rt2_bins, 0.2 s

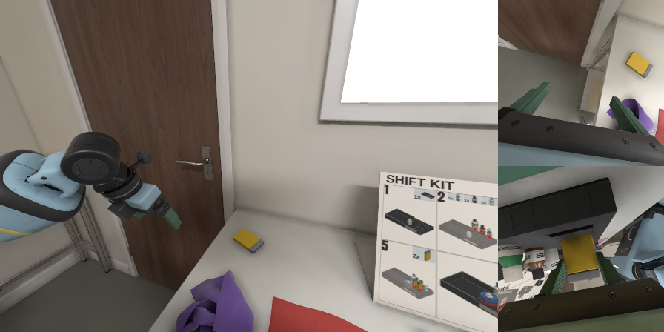R 367 -531 81, 1 90 -43, -100 1 0, 54. L 493 370 150, 42 1 -91, 1 -100 0, 110. Base. Head 19 20. Camera 234 30 423, 89 31 -34, 33 -95 0

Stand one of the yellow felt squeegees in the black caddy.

0 128 128 119 128 128 128 154 128 128 128 128 128 128 0 128 128 128 128 128
